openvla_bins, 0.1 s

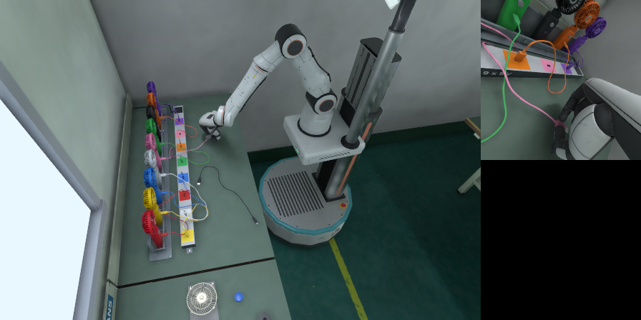R -154 -128 1559, 9 50 86, -74 -55 39, 1, tips 24 50 155, 26 81 157, 9 62 93, -14 59 83, -31 58 76. Base. Camera 1137, -1 -64 -77

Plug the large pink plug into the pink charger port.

124 126 123 127 130 135 1 128 128 128 128 128 128 128 128 128 128 128 128 128 128 128 128 128 128
